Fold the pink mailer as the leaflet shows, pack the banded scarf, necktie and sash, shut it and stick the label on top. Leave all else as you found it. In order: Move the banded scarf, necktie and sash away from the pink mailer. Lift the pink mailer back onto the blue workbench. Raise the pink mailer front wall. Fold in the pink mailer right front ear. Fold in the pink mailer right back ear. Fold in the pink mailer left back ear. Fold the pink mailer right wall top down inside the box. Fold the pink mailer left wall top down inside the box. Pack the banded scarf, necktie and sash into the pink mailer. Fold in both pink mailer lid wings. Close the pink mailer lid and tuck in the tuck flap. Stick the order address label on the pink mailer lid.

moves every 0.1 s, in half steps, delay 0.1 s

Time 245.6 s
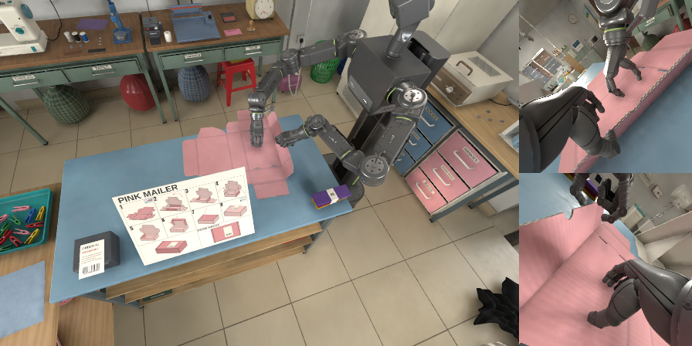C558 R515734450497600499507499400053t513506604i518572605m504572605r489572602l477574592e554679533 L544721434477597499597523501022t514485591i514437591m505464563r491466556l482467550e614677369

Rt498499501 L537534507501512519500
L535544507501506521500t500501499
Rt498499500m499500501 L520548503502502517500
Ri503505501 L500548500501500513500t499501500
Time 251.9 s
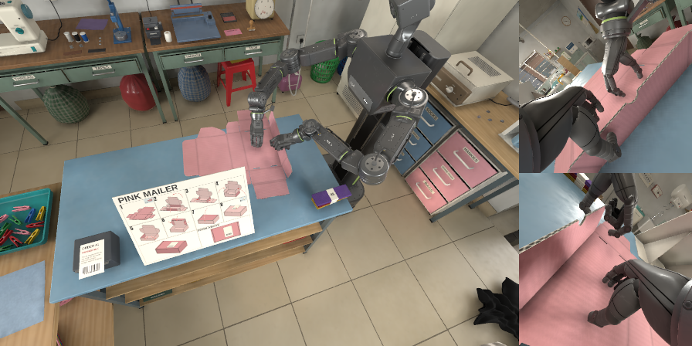C558 R516733450497600499507499400053t513507605i518572605m504573605r489572602l477574592e554679533 L538724431480598500598520498024t514487591i514437592m505464563r491466556l482467550e613674369

L514504501501488504500i500505500
Rm500499500 L512502501501486504500i500505500
L512502501501488504500i501505500
Li501505500
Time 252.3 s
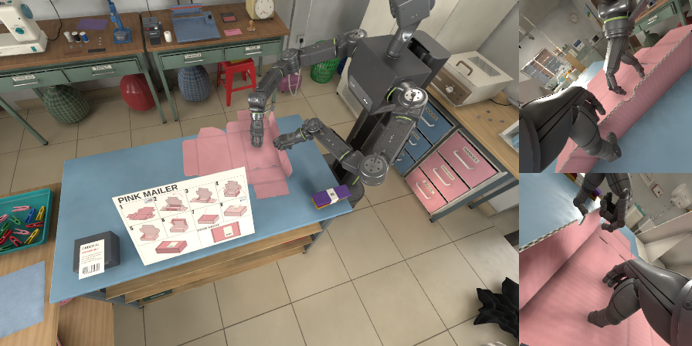C558 R516734450497600499507500400053t513506605i518572605m504573605r489572602l477574592e554679533 L541724432477597499597523505021t513487591i514443592m505464563r491466556l482467550e613677369

Rm500499501 L504504501500496502500i501505500
Rt496500499 Li500505500
Ri502504501 Li500505500
Li501505500
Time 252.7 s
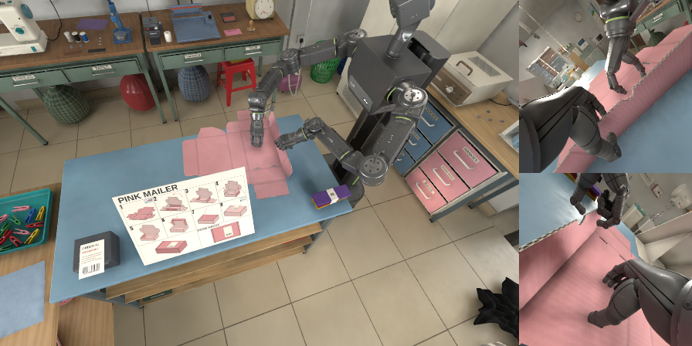C558 R516734450496600499507499400053t513506604i518572605m503572605r489572602l477574592e554679533 L542724432476597498597524508018t513487591i515449592m505464563r491466556l482467550e614678369

Li501505500
Li501505500
Lt500499500
Rt498501501 Lt500492499i500505497m500500499r500500499l501500499
